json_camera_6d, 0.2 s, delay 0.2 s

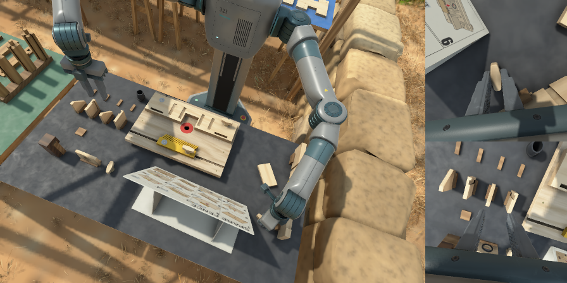R -444 -181 890, -13 47 88, 98 21 3, 42. L 200 311 917, -13 47 87, 70 -58 42, 19. Base. Camera 1748, 13 -47 -87
{"right": {"position": [-0.444, -0.181, 0.890], "rotation": [0.173, -0.859, 0.482, 0.977, 0.212, 0.029], "gripper": 0.042}, "left": {"position": [0.200, 0.311, 0.917], "rotation": [-0.701, -0.664, 0.258, 0.701, -0.577, 0.419], "gripper": 0.019}, "base": [0.000, 0.000, 0.000]}

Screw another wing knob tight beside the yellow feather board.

{"right": {"position": [-0.443, -0.181, 0.890], "rotation": [0.173, -0.859, 0.482, 0.977, 0.213, 0.029], "gripper": 0.042}, "left": {"position": [0.216, 0.286, 0.884], "rotation": [-0.702, -0.664, 0.258, 0.701, -0.578, 0.418], "gripper": 0.000}, "base": [0.000, 0.000, 0.000]}
